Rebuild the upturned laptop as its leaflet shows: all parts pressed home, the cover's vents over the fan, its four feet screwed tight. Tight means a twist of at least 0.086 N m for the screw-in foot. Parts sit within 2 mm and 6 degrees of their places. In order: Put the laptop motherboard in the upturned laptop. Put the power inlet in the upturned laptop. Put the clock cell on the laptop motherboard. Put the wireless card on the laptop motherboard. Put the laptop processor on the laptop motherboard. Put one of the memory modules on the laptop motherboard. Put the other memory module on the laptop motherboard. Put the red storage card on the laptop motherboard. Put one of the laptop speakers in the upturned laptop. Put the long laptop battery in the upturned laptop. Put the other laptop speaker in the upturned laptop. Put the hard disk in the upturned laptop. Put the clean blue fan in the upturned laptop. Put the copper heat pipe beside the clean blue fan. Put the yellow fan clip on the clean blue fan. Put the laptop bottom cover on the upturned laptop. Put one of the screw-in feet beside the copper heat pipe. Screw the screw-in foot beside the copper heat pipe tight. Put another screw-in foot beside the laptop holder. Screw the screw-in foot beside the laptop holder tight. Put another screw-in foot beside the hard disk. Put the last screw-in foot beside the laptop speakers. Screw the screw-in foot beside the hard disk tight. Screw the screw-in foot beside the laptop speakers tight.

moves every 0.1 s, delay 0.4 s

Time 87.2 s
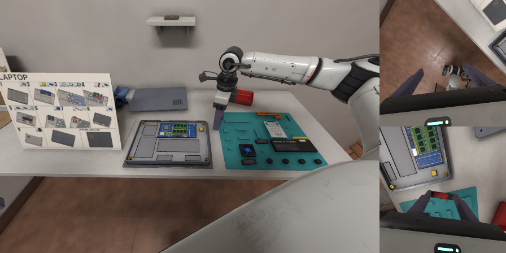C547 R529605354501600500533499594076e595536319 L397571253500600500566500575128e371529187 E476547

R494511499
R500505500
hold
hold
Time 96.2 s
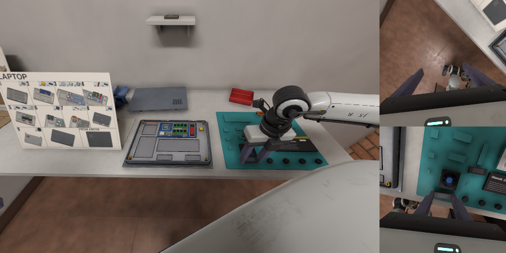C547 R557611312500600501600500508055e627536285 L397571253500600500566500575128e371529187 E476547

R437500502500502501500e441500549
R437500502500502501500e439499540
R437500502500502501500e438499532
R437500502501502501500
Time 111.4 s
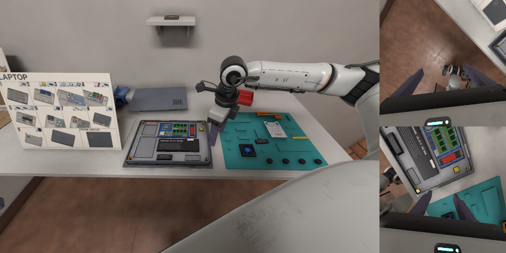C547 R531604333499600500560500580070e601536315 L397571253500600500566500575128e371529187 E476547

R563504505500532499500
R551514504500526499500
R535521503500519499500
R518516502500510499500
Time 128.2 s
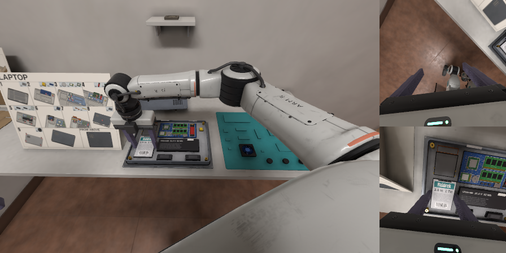C547 R454613328500600500600500498081e529540323 L397572253500600500566500575128e371529187 E476547

hold
R501490500
R501482500
R499485500
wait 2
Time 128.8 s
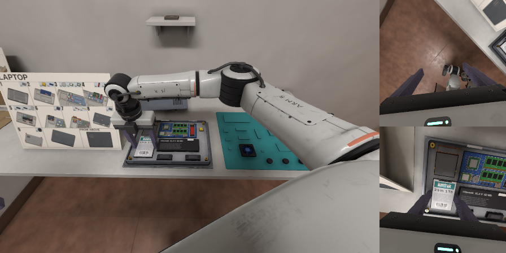C547 R455613328500600500600500498074e529540323 L397572253500600500566500575128e371529187 E476547

hold
R518493499500500500503
R539486499
R555489500
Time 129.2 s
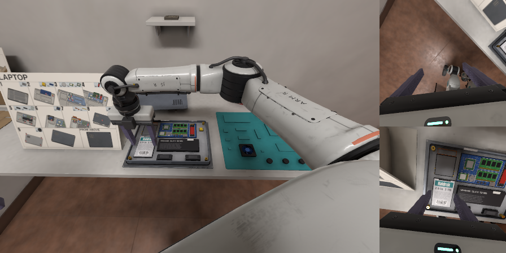C547 R455608329500600500600500498073e530538323 L397571253500600500566500575128e371529187 E476547

R563496500
R567499499499500500496
R568500499
R568501499
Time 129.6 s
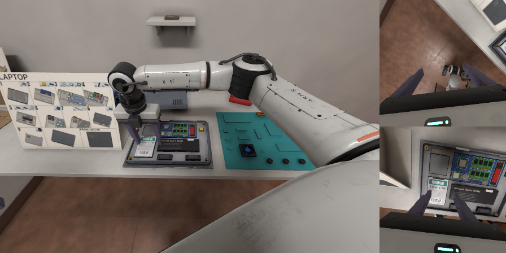C547 R463605328500600501600500498073e538536326 L397572253500600500566500575128e372529187 E476547

R568500498
R568500498e564497479
R568500499e563497472
R568500499e560499465
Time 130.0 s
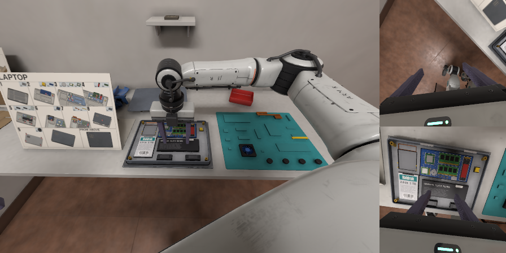C547 R491604328499600501600501498073e567536328 L397572253500600500566500575128e371529187 E476547

R569500499e557500458
R569501499
R566503498
R554512498
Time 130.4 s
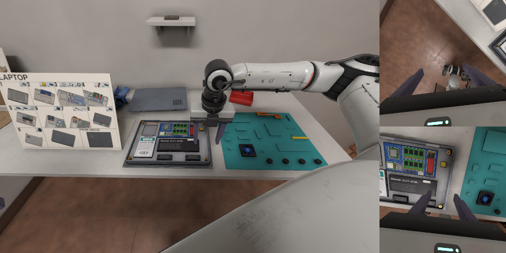C547 R520604328499600501600501498072e596536318 L397572253500600500566500575128e371529187 E476547

R538519499
R521514500
hold
R500500500500500499500
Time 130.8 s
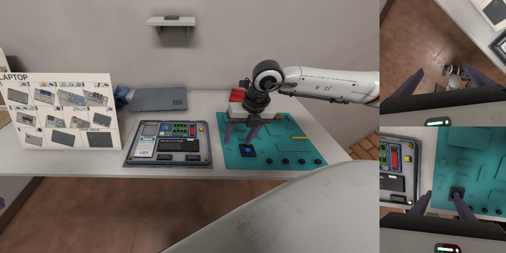C547 R550604327499600500600501498072e619536297 L397572253500600500566500575128e371529187 E476547

hold
R500500500
hold
hold
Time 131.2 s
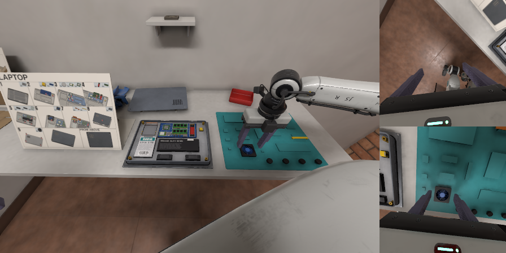C547 R560610327499600500600501498072e625536289 L397572253500600500566500575128e371529187 E476547

hold
R500508500
R500515500
R500514501
R500508500
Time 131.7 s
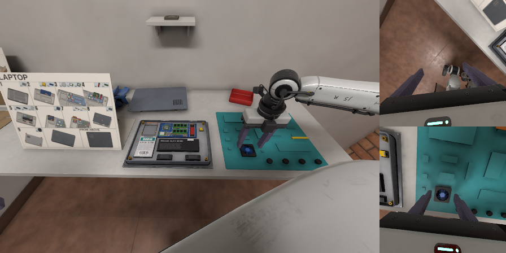C547 R560610327500600500600500498072e625536289 L397572253500600500566500575128e371529187 E476547

R500503500
hold
hold
R500500500500500500481
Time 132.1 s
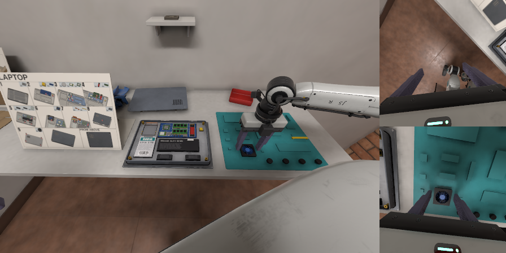C547 R560615327500600500600500498072e625537290 L397572253500600500566500575128e371529187 E476547

hold
hold
hold
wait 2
R500500500500500500495
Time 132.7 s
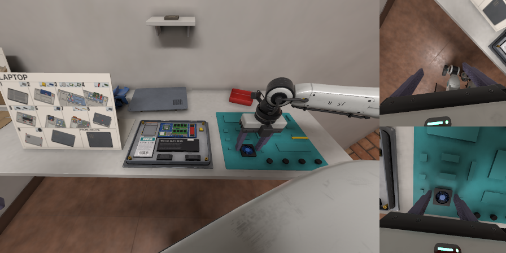C547 R560615327500600500600500498064e625537290 L397572253500600500566500575128e371529187 E476547

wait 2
R500493500
R498484501
R487476503
R474474506
R458482511
R445492514e460498549
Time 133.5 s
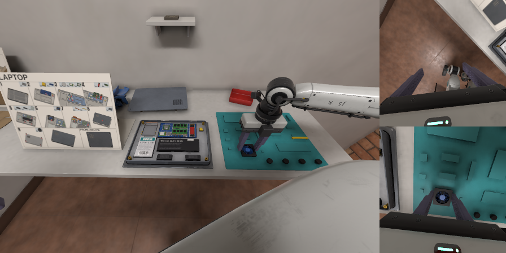C547 R560614327500600500600500498057e625537290 L397572253500600500566500575128e371529187 E476547

R440498515e452497549
R439499515e449498542
R439500515e447500535
R440500515e446500530
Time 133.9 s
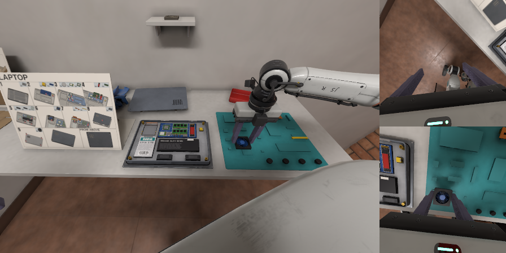C547 R549604330500600500600500498057e618536299 L397571253500600500566500575128e371529187 E476547

R440501515e444500524
R439501515e443501519
R439500515e441501514
R440500515e441500508
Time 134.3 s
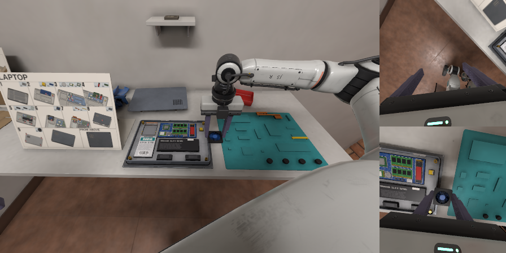C547 R523604336501600499600499498057e595536319 L397571253500600500566500575128e371529187 E476547

R440500516
R440501516
R440502516
R442503516
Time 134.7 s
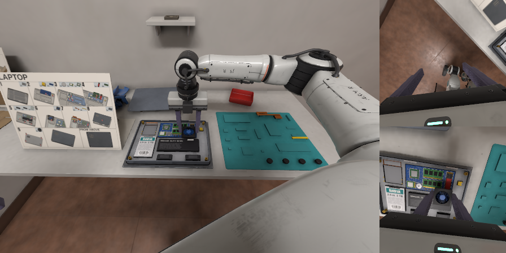C547 R496604343501600499600499498057e569536327 L397571253500600500566500575128e371529187 E476547

R452508514
R466514510
R483514507
R495511504
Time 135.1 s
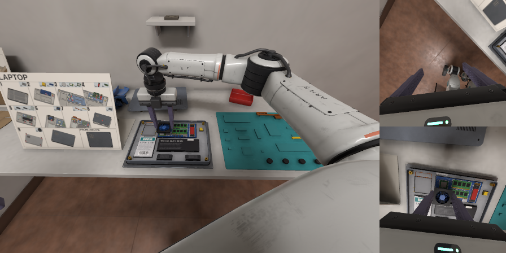C547 R470604349501600499600499498057e540536326 L397572253500600500566500575128e371529187 E476547

R501507502
hold
hold
hold
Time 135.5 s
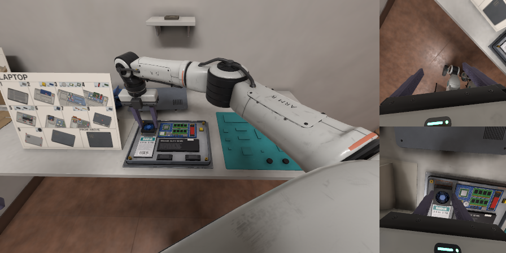C547 R454608353501600499600499498057e521538319 L397572253500600500566500575128e372529187 E476547

hold
hold
hold
R500501501
hold
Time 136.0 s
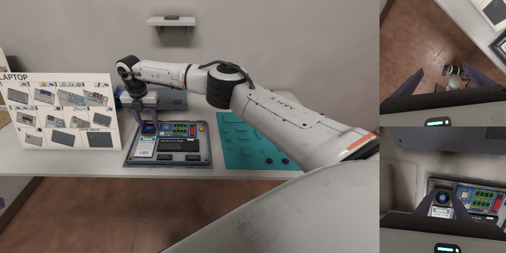C547 R454610353500600500600500498057e521539319 L397572253500600500566500575128e371529187 E476547

R499504500
R499506500
R500506500
R500504500
hold
R500501500
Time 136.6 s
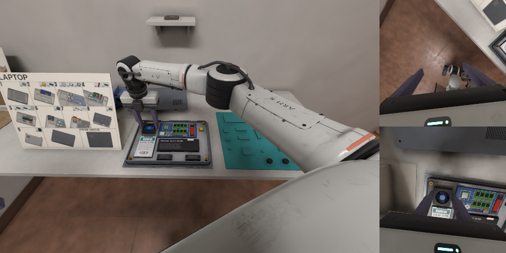C547 R454611353500600500600500498057e521540319 L397572253500600500566500575128e371529187 E476547

hold
hold
R500501500500500500514
R500501500500500500504
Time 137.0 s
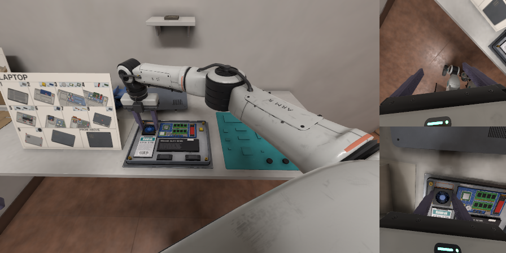C547 R454613353500600500600500498057e520540319 L397572253500600500566500575128e371529187 E476547

hold
hold
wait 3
R501490500
R501482500
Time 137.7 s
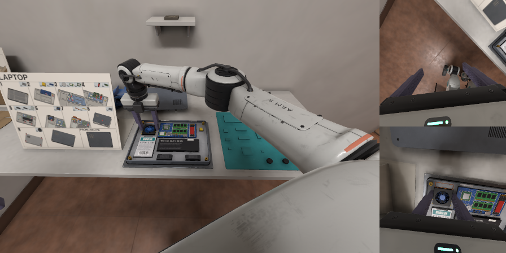C547 R454613353500600500600500498061e520540319 L397572253500600500566500575128e371529187 E476547

R500486500
hold
hold
R519493503500496500463
R539486507500491500500
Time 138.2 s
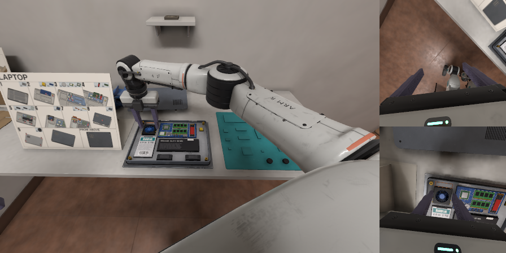C547 R454609353500600500600500498061e521539319 L397572253500600500566500575128e371529187 E476547

R556489511500486500500
R564496511499482500500
R569500510499480499500
R569500510499479499500
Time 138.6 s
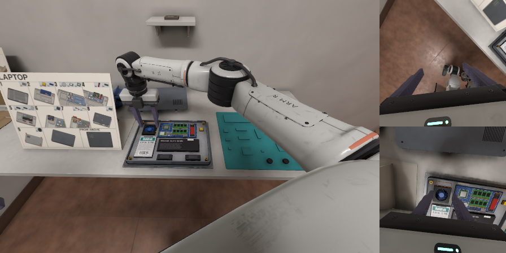C547 R457607354500600500600500501061e525537321 L398572253500600500566500575128e372529187 E476547

R569500511499479499500
R569500511499479500500
R569501511499479500500
R569500511499479499500
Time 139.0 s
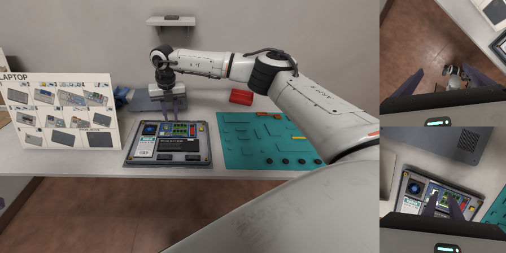C547 R483604358500600501597500526024e553536328 L397572253500600500566500575128e371529187 E476547

R568500511500480499500
R568500511500480499500
R568500511500479499500
R567500511500479499500
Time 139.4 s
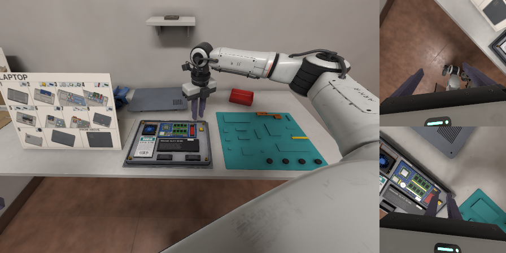C547 R513604363499600500584501555024e579536325 L397572253500600500566500575128e371529187 E476547

R567500511499479499500
R568500511499479500500
R568500511500479500500e523497481
R568500511501480499500e519497483
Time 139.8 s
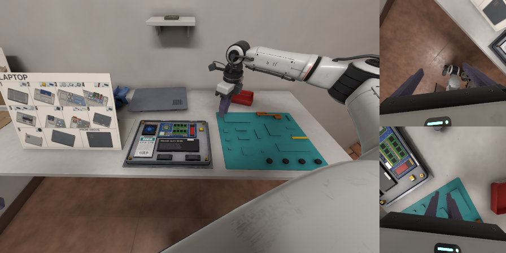C547 R543604368500600501563500578024e598536317 L397572253500600500566500575128e371529187 E476547

R567500511500479499500e514499487
R565502511500479499500e508500492
R555509509500483499500
R542515507500488499500
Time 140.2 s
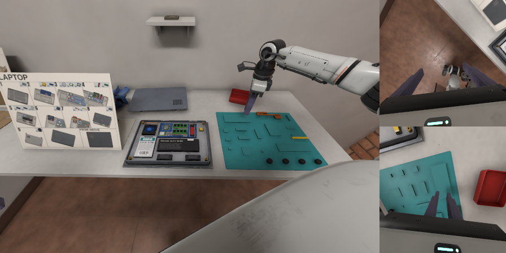C547 R573604373499600500535500594024e610536307 L397572253500600500566500575128e371529187 E476547

R523511504501493499500
R507504502
hold
hold
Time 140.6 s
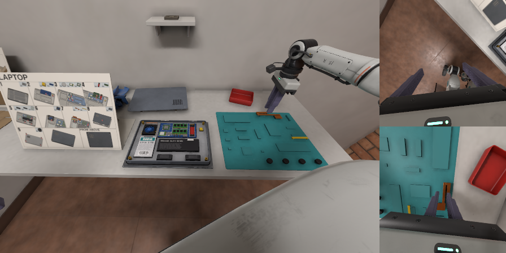C547 R601606377499600500507500600024e614536304 L397571253500600500566500575128e371529187 E476547

hold
hold
hold
R500508500
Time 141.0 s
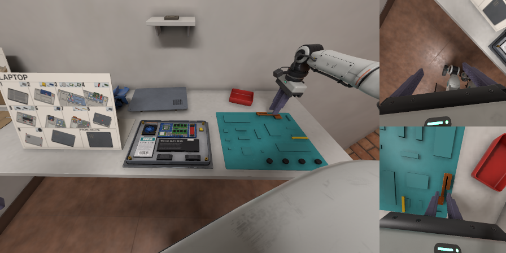C547 R607608378500600500501500600024e614537304 L397572253500600500566500575128e371529187 E476547

R500515499
R500514499
R500508500
R500504500
hold
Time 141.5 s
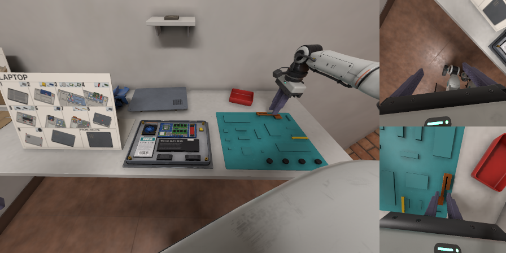C547 R607610379500600501501499600024e614537304 L397572253500600500566500575128e371529187 E476547

hold
hold
R500500500500500500482
hold
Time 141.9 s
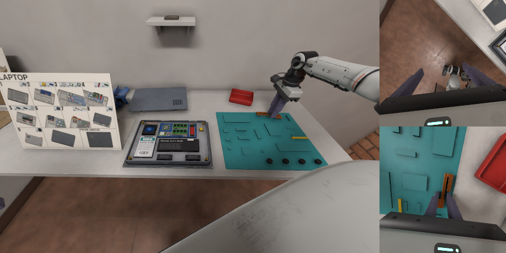C547 R607614378500600500501500600024e614538304 L397572253500600500566500575128e371529187 E476547

hold
hold
hold
hold
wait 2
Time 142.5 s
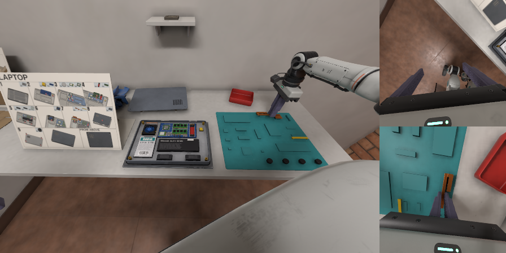C547 R607614378500600500501500600009e614538304 L397572253500600500566500575128e371529187 E476547

R500492500
R497483500
R486476498
R472474496
R454481493
R441492492
R436498491
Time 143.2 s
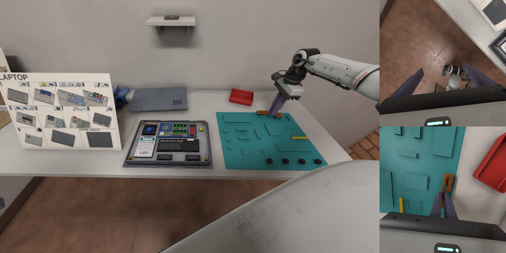C547 R606611378500600500501500600009e614537303 L397572253500600500566500575128e371529187 E476547

R435500490499500501500e485497515 Le500501500
R435500490
R436500491
R436500490
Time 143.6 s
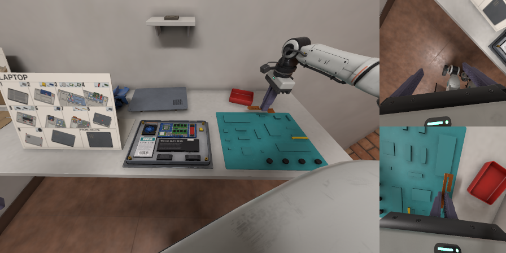C547 R588603376501600501501499600009e613536305 L397572253500600500566500575128e371529187 E476547

R436500490
R436500490
R435500490
R435500491e459497519
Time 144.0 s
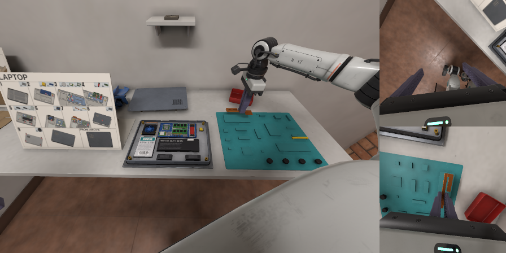C547 R559602372500600500501500600009e605535312 L397571253500600500566500575128e371529187 E476547

R436500491
R436499491
R436500490
R436500491
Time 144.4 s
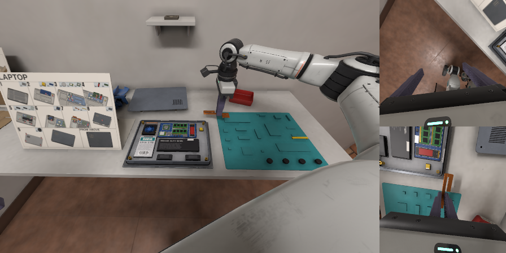C547 R531603367500600500501500600009e590536321 L397571253500600500566500575128e371529187 E476547

R436500491
R436500491
R438502491
R449508493
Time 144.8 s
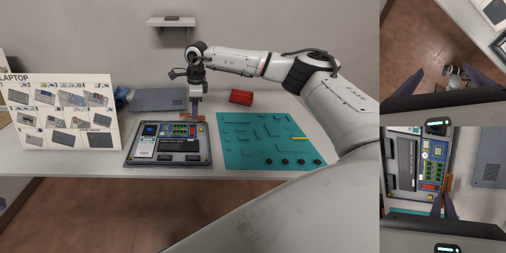C547 R503603363500600499501501600009e568536327 L397572253500600500566500575128e371529187 E476547

R463513495
R481514498
R495512500
R500507502
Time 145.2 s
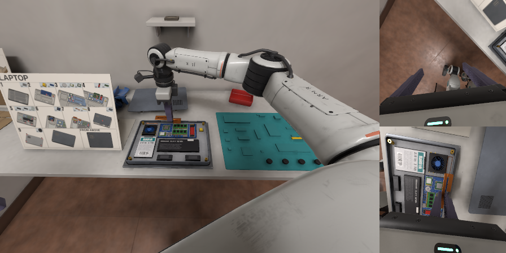C547 R475604359500600499501501600009e542536327 L397572253500600500566500575128e371529187 E476547

hold
hold
R501500500
hold
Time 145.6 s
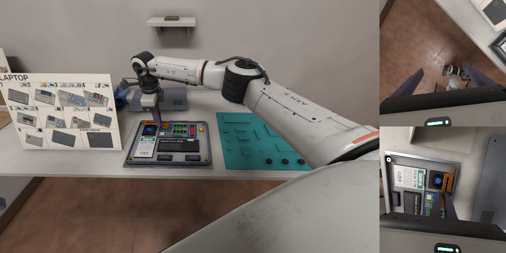C547 R465609357500600500501500600009e532539324 L397572253500600500566500575128e371529187 E476547

hold
hold
hold
R500500499
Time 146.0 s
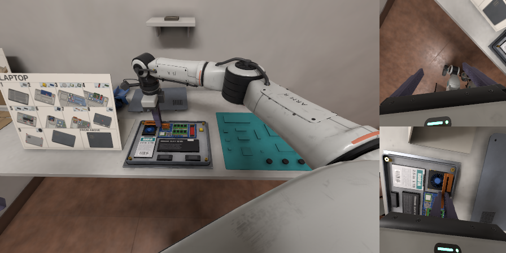C547 R465610357500600500501500600009e532539324 L397572253500600500566500575128e371529187 E476547

R499501499
R499504500
R500505500
R500505500
R500504500
R500505500
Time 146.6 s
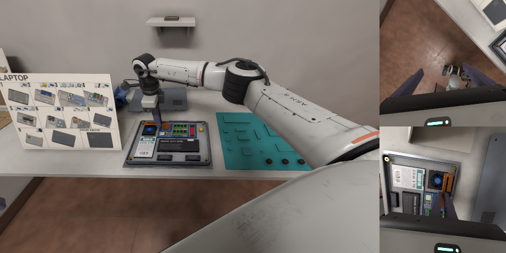C547 R464610357500600500501500600009e532540324 L397572253500600500566500575128e371529187 E476547

R500508500
hold
R500508500
hold
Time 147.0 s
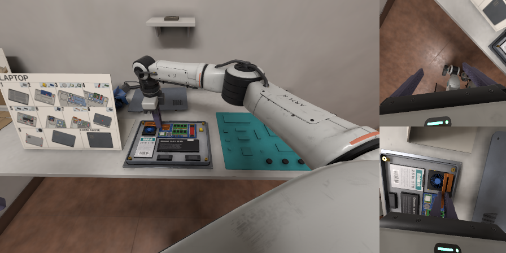C547 R465612357500600500501500600009e532541324 L397572253500600500566500575128e371529187 E476547

hold
R500503500
R500499500
hold
R500498500
hold
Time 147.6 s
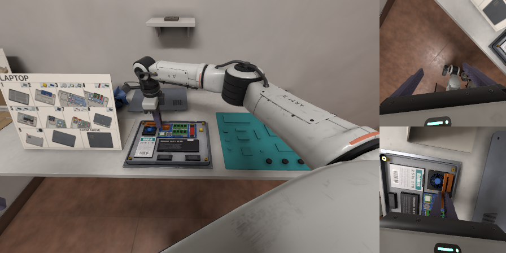C547 R465612358500600500501500600009e532541324 L397572253500600500566500575128e371529187 E476547

hold
R500498500500500500504
hold
R500495500
R500489500
R500491500
R500496500
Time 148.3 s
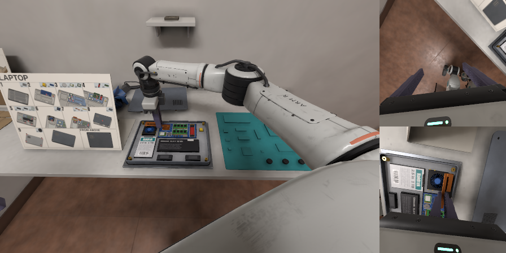C547 R465612357500600500501500600009e532541324 L397572253500600500566500575128e371529187 E476547

hold
hold
R518492498500503500540
R537486496500507500540
